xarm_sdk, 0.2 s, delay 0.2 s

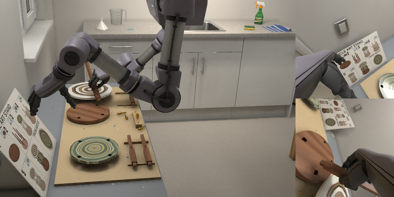R 290 -490 926, 51 -26 -82, 76 58 29, 16, tips 15 30 124, 22 61 125, 5 61 125, -12 43 56, -28 40 51. L 421 223 1147, -13 -25 -96, -99 13 10, 96, tips 15 12 123, 26 -105 124, 5 -106 125, -16 -106 122, -40 -102 103. Base. Camera 292 1302 1629, -15 -91 -39, -99 15 3
right.set_servo_cartesian([289.9, -489.7, 925.6, 160.3, 29.2, 117.1])
right.set_gripper_position(140)
right.move_thumb(14.8, 30.4, 123.8)
right.move_index(21.7, 61.3, 125.3)
right.move_middle(5.0, 61.1, 124.7)
right.move_ring(-11.7, 42.5, 55.7)
right.move_little(-27.7, 40.1, 51.0)
left.set_servo_cartesian([420.5, 223.2, 1147.3, 174.2, -15.2, -95.8])
left.set_gripper_position(850)
left.move_thumb(15.0, 12.0, 123.1)
left.move_index(25.9, -105.4, 124.4)
left.move_middle(5.0, -106.2, 125.3)
left.move_ring(-16.1, -106.4, 121.7)
left.move_little(-39.7, -102.0, 103.2)
base.move(0.0, 0.0, 0.0)

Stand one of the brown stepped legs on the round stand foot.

right.set_servo_cartesian([331.1, -472.1, 938.4, 159.8, 45.9, 122.8])
right.set_gripper_position(11)
right.move_thumb(18.9, 63.0, 109.8)
right.move_index(20.7, 43.2, 118.3)
right.move_middle(5.0, 44.1, 116.5)
right.move_ring(-11.6, 42.5, 55.6)
right.move_little(-27.5, 40.2, 51.0)
left.set_servo_cartesian([420.6, 223.2, 1147.3, 174.2, -15.3, -95.8])
base.move(0.0, 0.1, 0.0)
